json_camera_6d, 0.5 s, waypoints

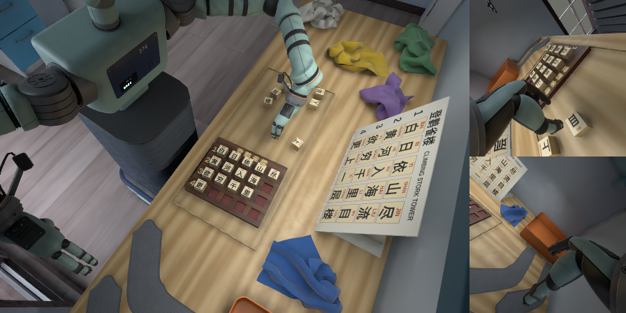R -289 161 480, 1 49 87, 81 50 -29, 81, tips 13 -10 103, 18 89 104, 3 90 105. L 146 -84 898, 2 49 87, 55 -73 40, 23, tips 13 -15 105, 13 -63 105, 5 -37 62. Base. Camera 1580, -1 -48 -87
{"right": {"position": [-0.289, 0.161, 0.480], "rotation": [0.580, -0.715, 0.392, 0.815, 0.503, -0.288], "gripper": 0.081, "thumb": [0.013, -0.010, 0.103], "index": [0.018, 0.089, 0.104], "middle": [0.003, 0.090, 0.105]}, "left": {"position": [0.146, -0.084, 0.898], "rotation": [-0.834, -0.473, 0.284, 0.552, -0.733, 0.399], "gripper": 0.023, "thumb": [0.013, -0.015, 0.105], "index": [0.013, -0.063, 0.105], "middle": [0.005, -0.037, 0.062]}, "base": [0.000, 0.000, 0.000]}

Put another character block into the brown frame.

{"right": {"position": [-0.288, 0.162, 0.480], "rotation": [0.580, -0.714, 0.393, 0.815, 0.504, -0.287], "gripper": 0.081, "thumb": [0.013, -0.010, 0.103], "index": [0.018, 0.089, 0.104], "middle": [0.003, 0.090, 0.105]}, "left": {"position": [0.151, -0.106, 0.917], "rotation": [-0.818, -0.499, 0.286, 0.575, -0.717, 0.393], "gripper": 0.023, "thumb": [0.013, -0.014, 0.105], "index": [0.013, -0.064, 0.105], "middle": [0.005, -0.036, 0.062]}, "base": [0.000, 0.000, 0.000]}
